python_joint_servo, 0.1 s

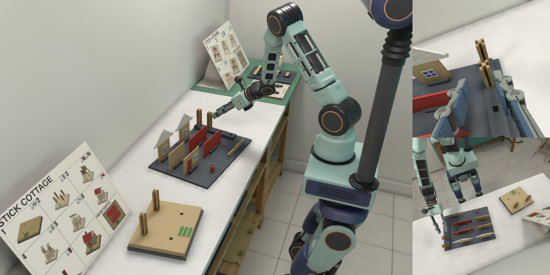R joints 20 38 -22 124 129 44 32, 545 -275 127, 76 -9 -64, -12 -99 -1, 39. Torso joints 429. Base. Camera -7 1289 1023, 31 -79 -53, -93 -36 0
arm.servo_j([0.353, 0.670, -0.385, 2.163, 2.257, 0.762, 0.560])
arm.gripper.move(0.039)
torso.move(0.429)
base.move(0.000, 0.000, 0.000)

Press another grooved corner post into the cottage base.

arm.servo_j([0.344, 0.680, -0.389, 2.154, 2.301, 0.746, 0.555])
